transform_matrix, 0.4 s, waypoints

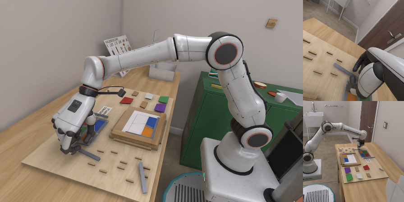R 678 213 32, 1 -1 -100, 20 98 -1, 6, tips 25 47 155, 25 86 157, 9 62 106, -14 57 93, -31 56 85. Base. Camera 391 541 484, 13 -85 -51, -97 -22 12
matrix: -0.980 0.199 0.007 0.678 0.199 0.980 -0.012 0.213 -0.010 -0.011 -1.000 0.032; gripper: 0.006; thumb: 0.025 0.047 0.155; index: 0.025 0.086 0.157; middle: 0.009 0.062 0.106; ring: -0.014 0.057 0.093; little: -0.031 0.056 0.085
base: 0.000 0.000 0.000

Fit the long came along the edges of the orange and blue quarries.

matrix: -0.981 0.193 0.011 0.680 0.193 0.981 0.000 0.214 -0.011 0.002 -1.000 0.030; index: 0.025 0.086 0.156; middle: 0.009 0.061 0.105; little: -0.030 0.056 0.085
